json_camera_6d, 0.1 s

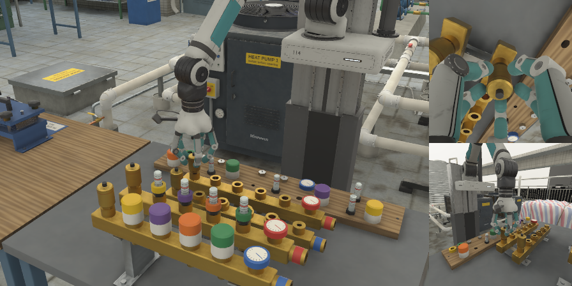R -57 42 1191, 0 89 45, 84 -24 48, 41, tips 0 -29 146, 27 -9 147, 17 22 146, -17 23 146, -27 -9 147. Base. Camera 712, 0 -89 -45
{"arm": {"position": [-0.057, 0.042, 1.191], "rotation": [-0.541, -0.382, 0.750, 0.841, -0.245, 0.482], "gripper": 0.041, "thumb": [0.000, -0.029, 0.146], "index": [0.027, -0.009, 0.147], "middle": [0.017, 0.022, 0.146], "ring": [-0.017, 0.023, 0.146], "little": [-0.027, -0.009, 0.147]}, "base": [0.000, 0.000, 0.000]}

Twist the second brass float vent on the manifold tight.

{"arm": {"position": [-0.057, 0.042, 1.191], "rotation": [-0.507, -0.391, 0.768, 0.862, -0.230, 0.452], "gripper": 0.040, "thumb": [0.000, -0.027, 0.146], "index": [0.025, -0.008, 0.147], "middle": [0.016, 0.021, 0.146], "ring": [-0.016, 0.022, 0.146], "little": [-0.025, -0.008, 0.147]}, "base": [0.000, 0.000, 0.000]}
